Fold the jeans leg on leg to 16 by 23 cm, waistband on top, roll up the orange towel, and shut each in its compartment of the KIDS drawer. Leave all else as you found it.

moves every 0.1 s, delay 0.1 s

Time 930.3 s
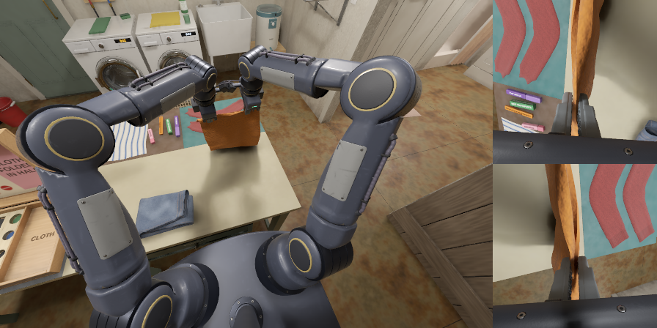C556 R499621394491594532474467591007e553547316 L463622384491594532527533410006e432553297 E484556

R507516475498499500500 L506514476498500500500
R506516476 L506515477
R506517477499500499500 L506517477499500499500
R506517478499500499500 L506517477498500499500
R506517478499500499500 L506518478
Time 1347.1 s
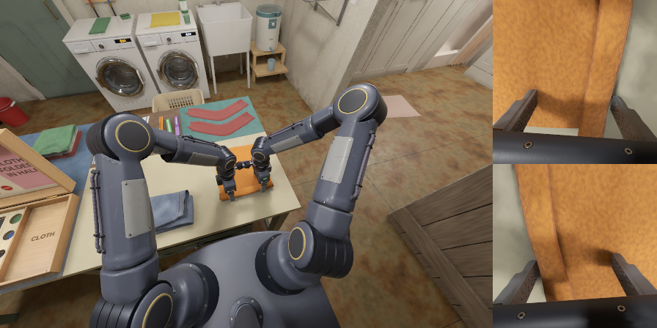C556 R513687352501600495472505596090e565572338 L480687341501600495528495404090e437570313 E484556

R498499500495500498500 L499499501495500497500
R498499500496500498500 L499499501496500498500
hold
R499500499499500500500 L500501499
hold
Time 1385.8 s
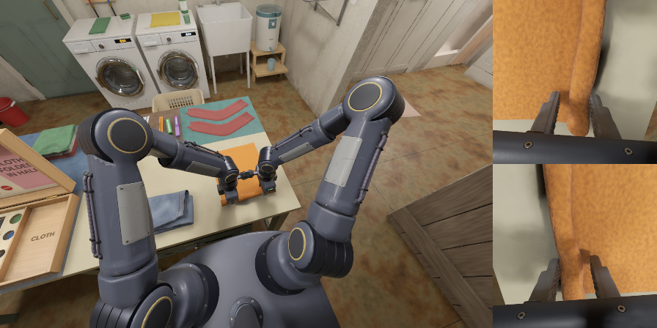C556 R517684341500600500472500596036e566565332 L482684331500600500528500404036e440564308 E484556

R498498504 L498499505
R498499503 L498499504
R498500502 L499499502
R499499501
hold
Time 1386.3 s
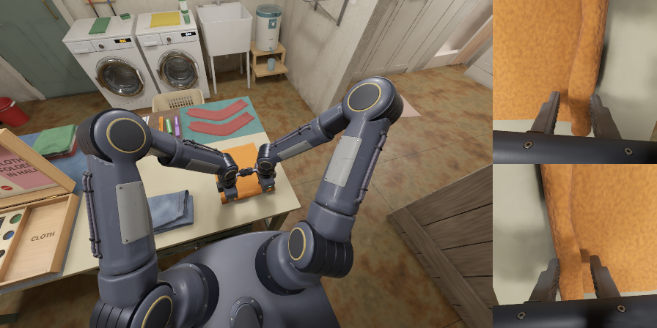C556 R516684344500600500472500596036e566565333 L482684334500600500528500404036e439564309 E484556

hold
hold
R499500500 L499499501
R498500502 L498499502
R498500504500501499500 L497500504
R498499504 L497500505
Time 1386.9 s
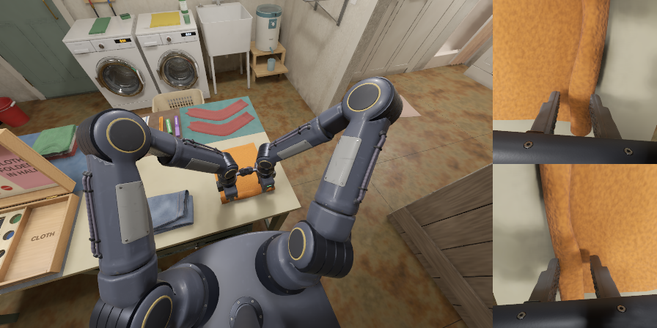C556 R516684345500600500472500596036e566566333 L481684335500600500528500404036e439565309 E484556

R498499504 L498499505
R498499505 L498499505
R498500506 L498500506
R498500506 L498500506
R497500506 L498500506
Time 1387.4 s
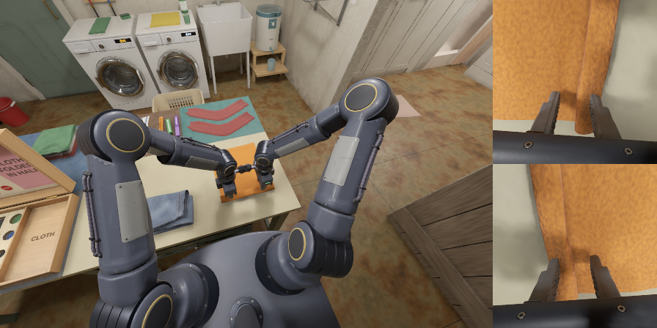C556 R515684348500600500472500596036e565567334 L480684338500600500528500404036e438566310 E484556

R497499505 L497499505
R498499505 L497499505
R498499506 L498499505
R498499504 L499500504
R499499502 L499499503
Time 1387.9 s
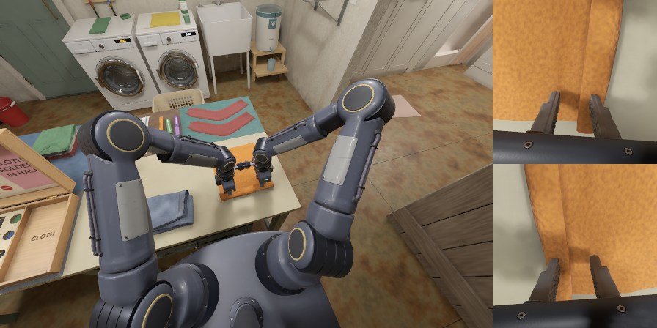C556 R514684351500600500472500596036e565568335 L479684341500600500528500404036e436567311 E484556

R499499501 L499499501
hold
hold
hold
R499495499
R499490499
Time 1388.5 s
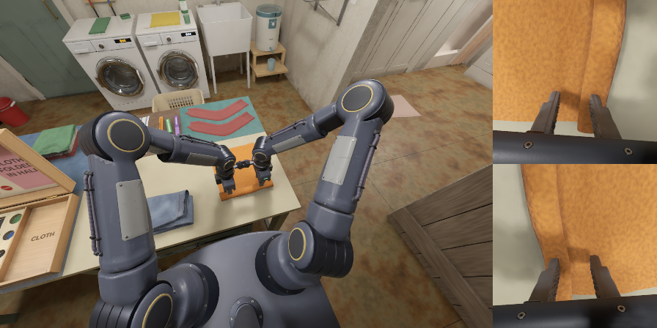C556 R514684352500600500472500596036e565568335 L479684342500600500528500404036e436568311 E484556

R497490498498499499500
R495493497496499499500
R496495497496500499500
hold
hold
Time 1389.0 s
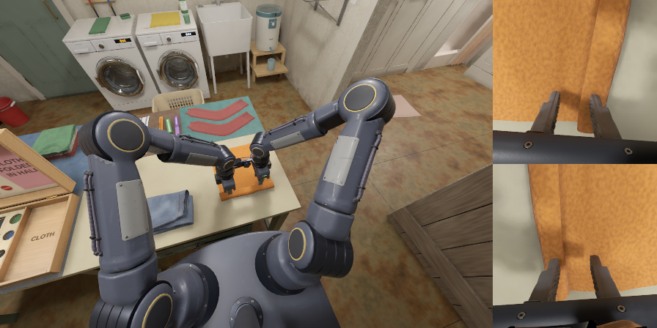C556 R512680352502600496472505596036e565567335 L479684342500600500528500404036e436568311 E484556

R499500499
R499500499500500500540
R499500499500500500540
R499500499500500500540
R499501499500500500540
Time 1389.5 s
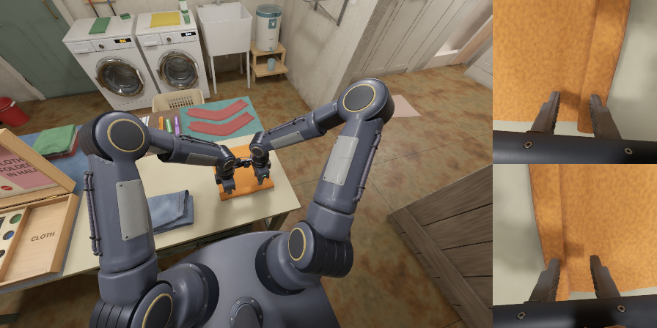C556 R512680352502600495472505596043e565568335 L479684342500600500528500404036e436568311 E484556

R499502499500500500539
R498502498
hold
R499500499
hold
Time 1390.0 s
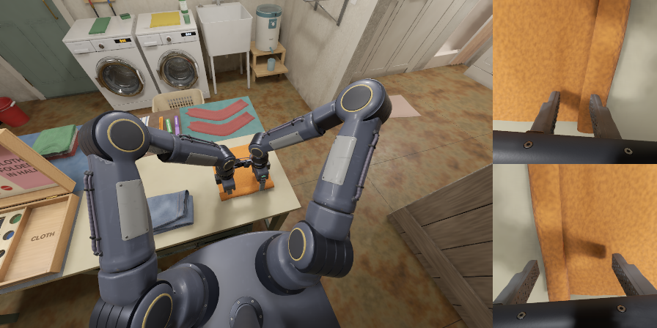C556 R512681352502600495472505596090e564568336 L479684342500600500528500404036e436568311 E484556

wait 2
R500501498
R500503498
R500506498
R500507499
R500508499
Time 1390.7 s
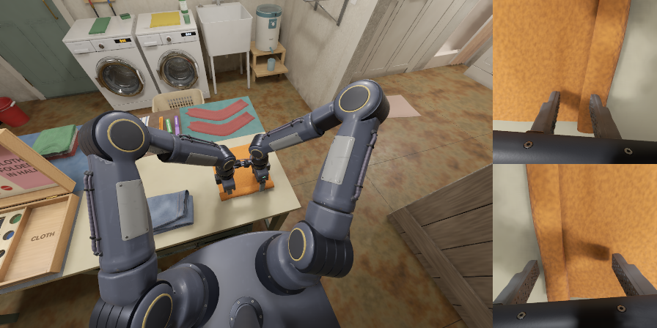C556 R512683351502600495472505596090e564569336 L479684342500600500528500404036e436568311 E484556

R500507499
R500506499
R500504499e502506503
hold
hold
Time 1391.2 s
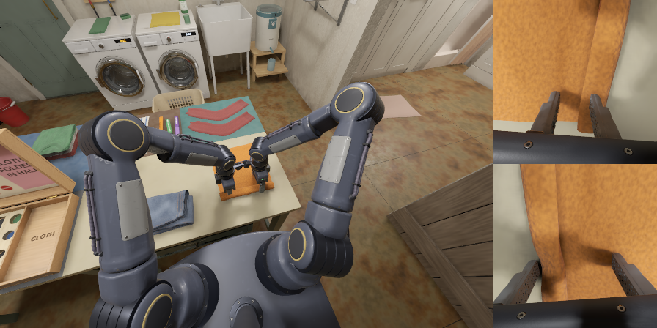C556 R512687351501600495472505596089e563572338 L479684342500600500528500404036e436567311 E484556

hold
hold
L500494500501499500500
L501490500
L503490498498500499500
L506493497495500498500
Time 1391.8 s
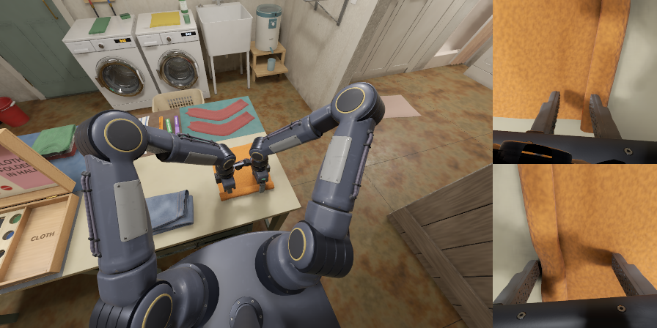C556 R512687351501600495472505596090e563572338 L479682343500600501529501404036e436566310 E484556

L504496498496500499500
hold
hold
hold
L500500499500500500540
L501501499500500500540
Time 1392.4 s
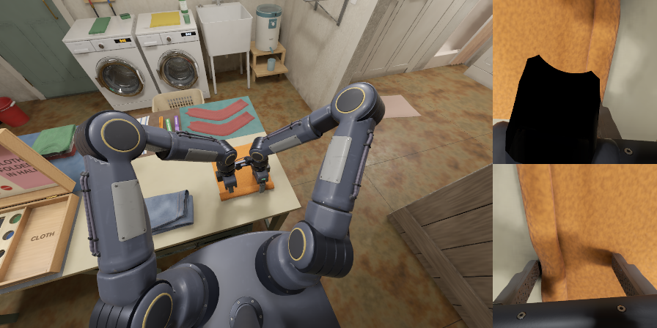C556 R512687351501600495472505596090e563572338 L481680342501600495528495404036e435567310 E484556

L501502499500500499540
L501502499500500499540
L501501499500500500540
L501501499500500500534
hold
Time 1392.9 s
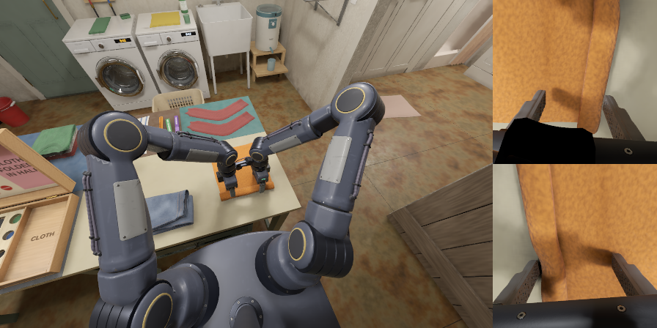C556 R512687351501600495472505596090e564572338 L482681342502600495528495404076e435568311 E484556

hold
hold
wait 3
L499501499
L499503499
L499506499
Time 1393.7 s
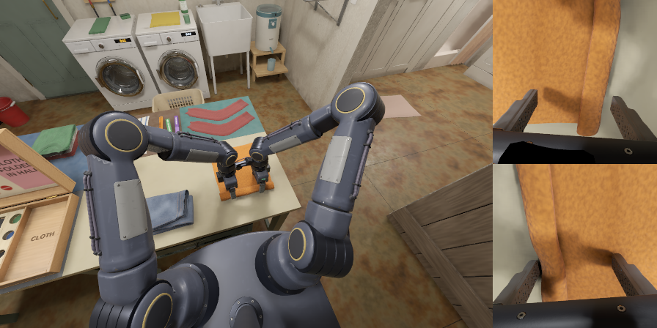C556 R512687351501600495472505596090e563572338 L482682342502600495528495404090e435568311 E484556

L500507499500501501500
L500508499
L500508499
L500506499
L500504499
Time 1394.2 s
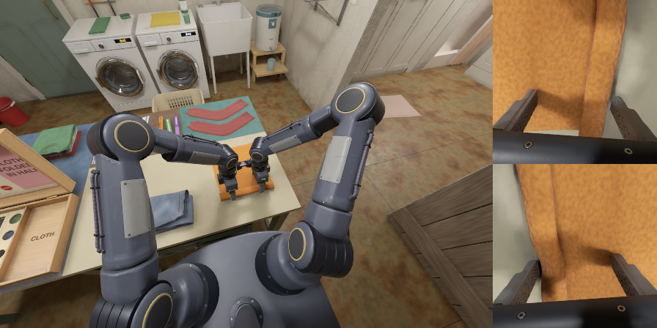C556 R512687351501600495472505596090e563572338 L481686342501600495527495404090e437571313 E484556

hold
hold
R499500500497501499496 L499499500497500499496
R499500500495501499500 L499499501495499498500
R499500500 L499499500496499498500
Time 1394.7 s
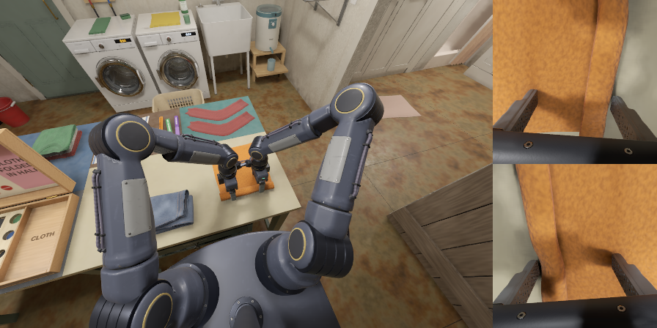C556 R512686352502600493473508596089e563572339 L481686342502600492528492404090e436572314 E484556

L499500499
hold
hold
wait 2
R500499500496499498492 L499500500497500499490
R500498501494499497500 L498500501495501499490
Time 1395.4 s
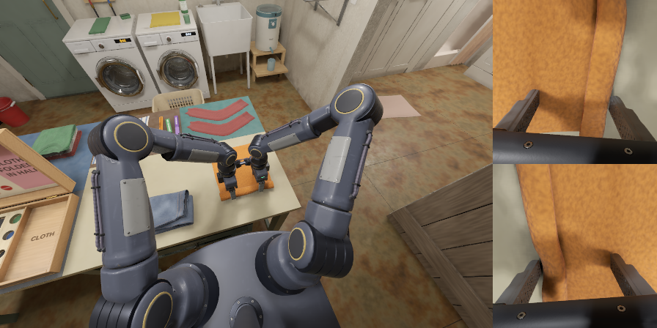C556 R512686352502600491473509596079e564573339 L481686343503599490528490405086e435573314 E484556

R499499500495499498500 L498500501496501499490
hold
hold
L500501498499500500503
R500501499500500500503
hold
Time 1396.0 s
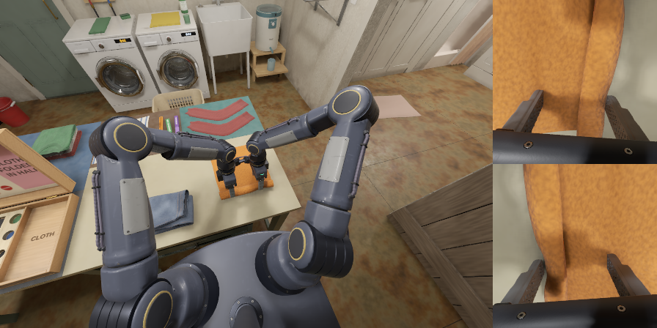C556 R512686353505599486472515595077e563575340 L481686344504599486527485405076e433575315 E484556

hold
R499500501497500499490 L499501500497500499490
R498500504495500499500 L499500502495499498500
R498500503496500499500 L499500502495499498500
L499501500497500499500
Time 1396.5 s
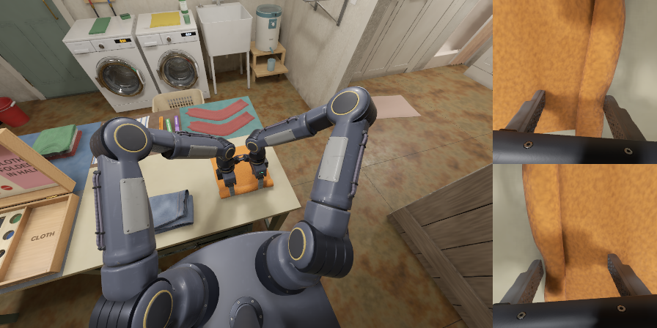C556 R511685354505598482472518594072e563576341 L481685345506598482528481406069e432576316 E484556

hold
hold
hold
hold
R499500501495500499490 L499501501496500499490
R499499503492500498500 L498501504493500499500
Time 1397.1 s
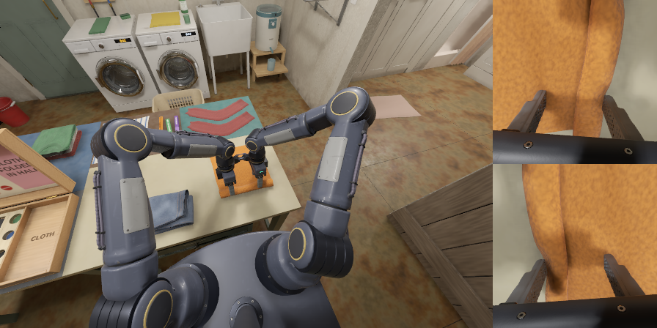C556 R511685354505598481472520594070e563577342 L481685345506598480528480406068e432577316 E484556

R499500502494500498500 L498501503495500499500
R499501500497500499500
hold
hold
L500502498
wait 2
R499501501495500498490 L499501500494501498490
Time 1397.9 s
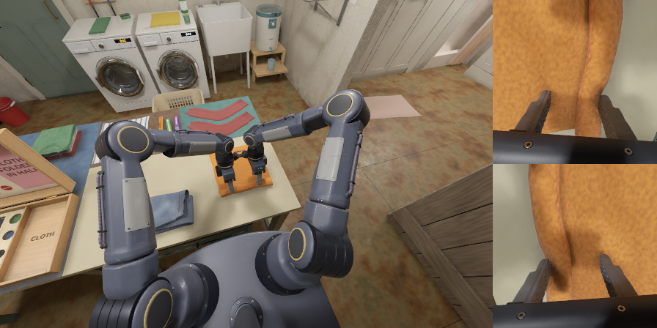C556 R511685355507596474473527593060e562579343 L480685346507597475527474407058e431580318 E484556

R498501503491500497500 L499500502490501496500
R498501503493500498500 L499501502492500497500
hold
hold
hold
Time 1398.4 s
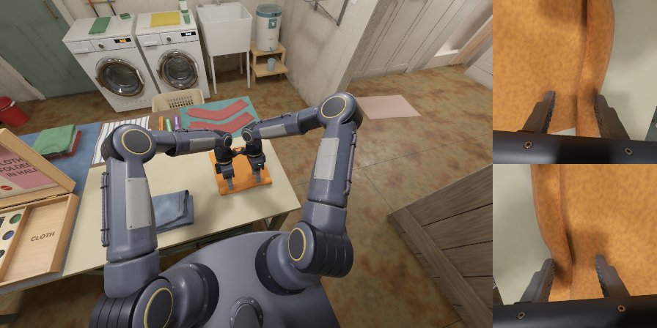C556 R510685356510594467474535590050e560583345 L480685347510594466526465410048e430585320 E484556

hold
hold
R500501501495499498490 L499502501494501498490
R499501503491499497500 L498501504490501497500
R499502503492500498500 L498502503492500497500
hold
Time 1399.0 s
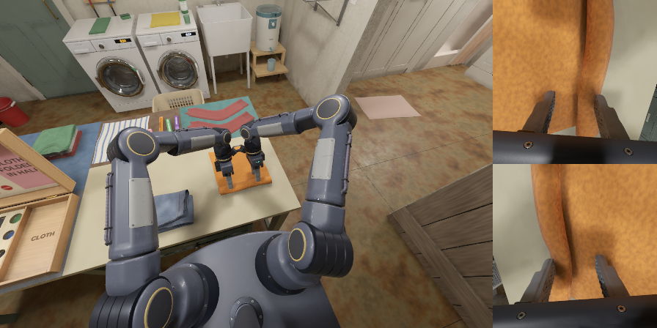C556 R510684358512591460474542587049e558585347 L480684349512590459524457413047e430589321 E484556

L499504499
L500502498499500500500
hold
hold
R500502500495500498490 L499503500495500499490
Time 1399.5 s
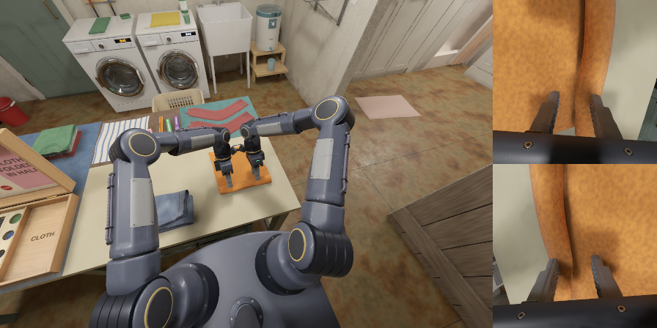C556 R510684358512590459475543587039e558587348 L480684349513590457524455414038e430591322 E484556

R500502502492500497490 L499503501492500499490
R499501502494499497500 L499501501494500499503
hold
hold
hold
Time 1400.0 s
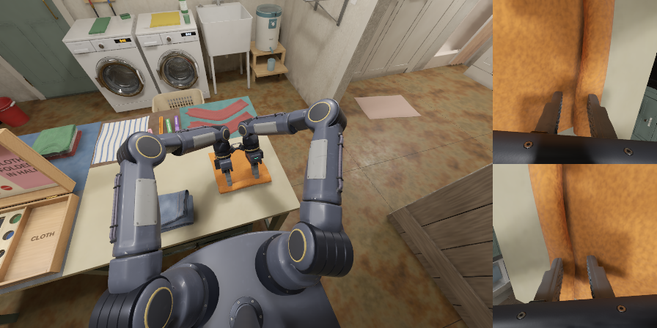C556 R510684359515586452476551583029e555590350 L479684349514586450524448418030e431595323 E484556

R500502499500500500503
hold
R500502499
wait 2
R500497500506501502500
R499492501510501504500
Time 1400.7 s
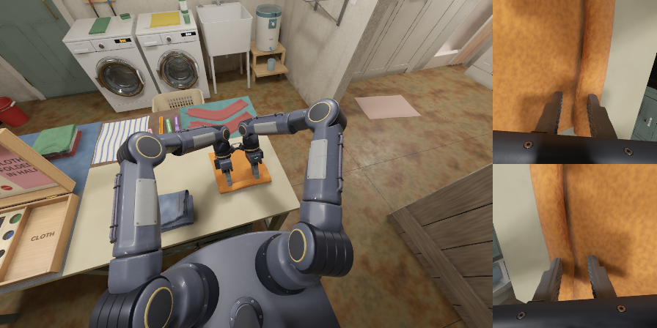C556 R510684359515587452476550583031e555590350 L479684349514586450524448418030e431595323 E484556

R500492500508500503497
hold
hold
hold
hold
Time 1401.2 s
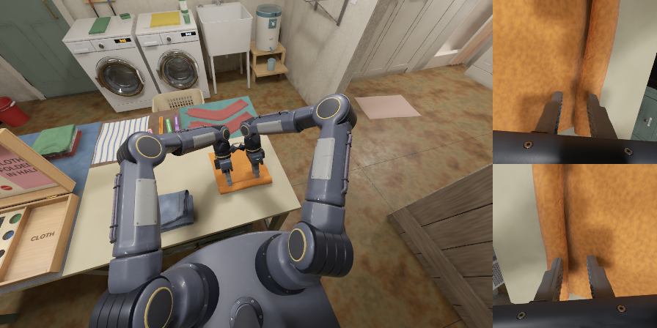C556 R510682359511591460474541587029e558585347 L479684349514586450524448418030e431595323 E484556

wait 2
R499498498507500502540
R500497497513500504540
R500496496516501504540
R500496496516501504540e511479486
R500496496516500504540
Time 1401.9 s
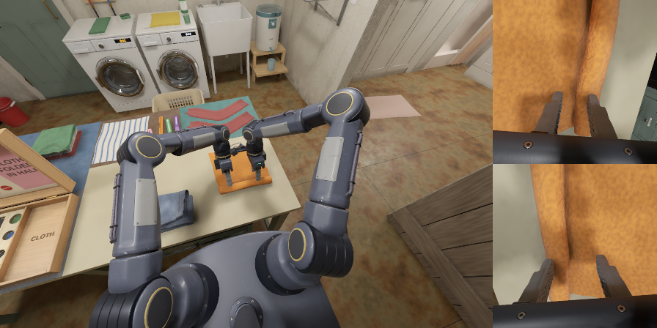C556 R510681358507597478474524594059e561578343 L479684349514586450524448418030e431595323 E484556

R501496496515500505500
R500497497509500503500
hold
hold
hold
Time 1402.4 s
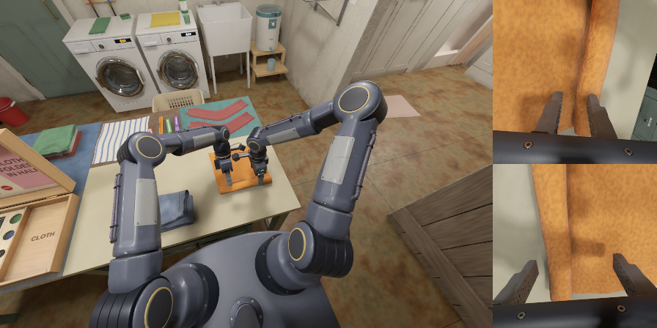C556 R510680357502600495473506596092e564570337 L479684349514586450524448418030e431595323 E484556

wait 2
R499502500
R499504500
R500507501
R500509501
R499510500500499500500
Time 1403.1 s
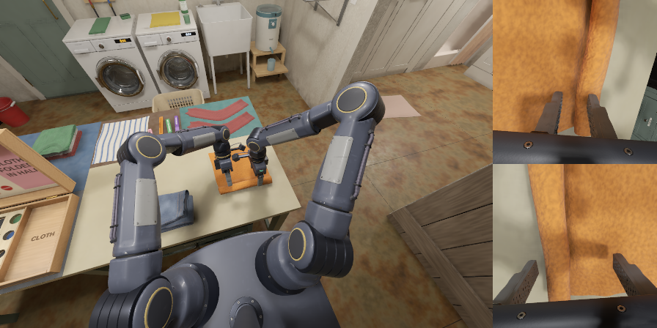C556 R510682358502600494473506596092e563571338 L479684349514586450524448418030e431595323 E484556

R499509499
R500508499
R500506499
hold
hold
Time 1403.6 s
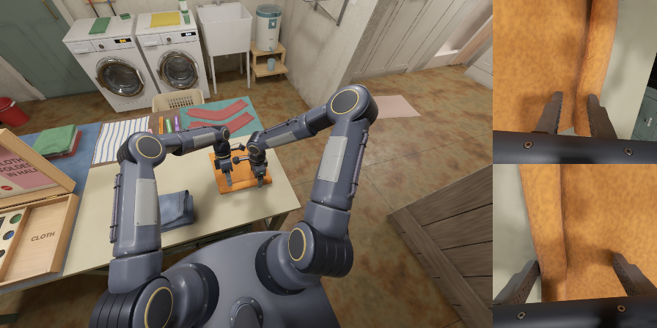C556 R510687358502600494472506596092e562574341 L479684349514586450524448418030e431595323 E484556

R499500501498500500492
R499499502496500499500
hold
hold
hold
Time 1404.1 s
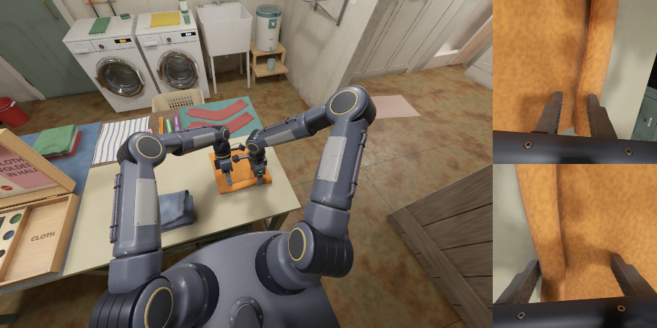C556 R510686359502600492472509596086e562575341 L479685349514586450524448418030e431595323 E484556

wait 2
R499499500495501499493
R498498501491501498500
R499498500493500498500
R499500499
hold
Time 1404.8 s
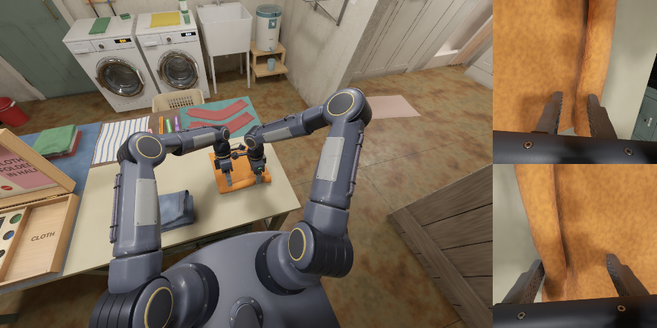C556 R509686359504599484473517595076e562578343 L479685349514586450524448418030e431595323 E484556

hold
R500501499499500500503
L499502499501500500500
L499497500506500501500
L499493501510499503500e493482493
R500501498 L500493500508499502500e495486495
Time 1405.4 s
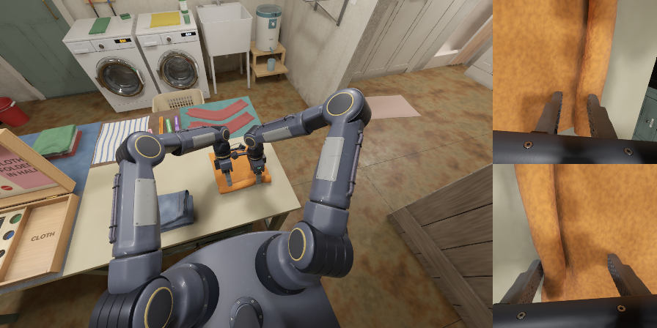C556 R509686360504599484473517595079e561578343 L479684349514587453524451416031e431593323 E484556

R500501498500500500497
hold
hold
hold
hold
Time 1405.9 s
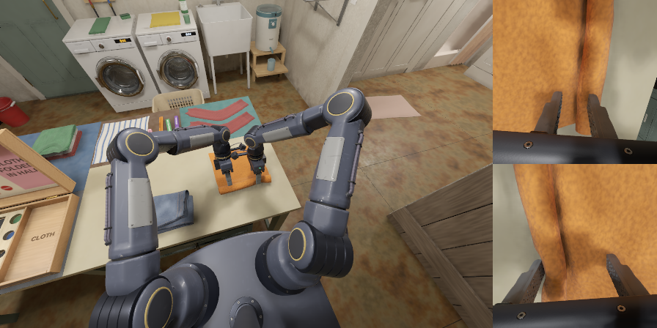C556 R509686359504599484473516595076e562578343 L479683350512590459526457413031e429590321 E484556

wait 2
L500498498507500502540
R500501498499500500503 L500496496514501504540
L501495495517501505540
L501496495517500505540
L501496496516500505540
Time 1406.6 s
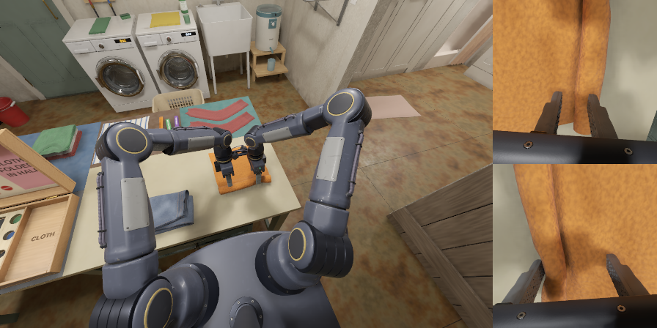C556 R509686359504599484473516595076e562578343 L480682349508596474527473407031e430581318 E484556

L500496496515500505540
L500497497510500503536
hold
R500501498499500499497 L499499500
R500501498499500499490
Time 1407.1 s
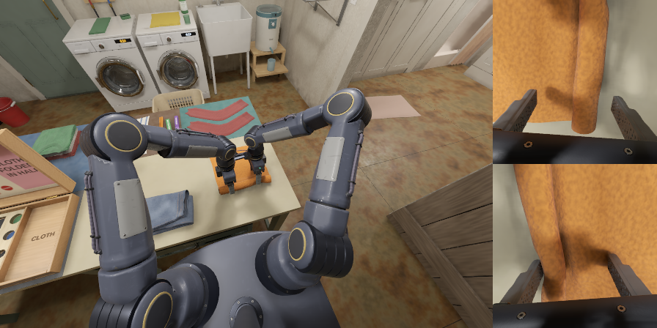C556 R509686360504599484473516595079e562578343 L480680347501600495528495404092e434570312 E484556

R500501498499500500490
R500501498499500500490
hold
R500501498499500500509
R500500498
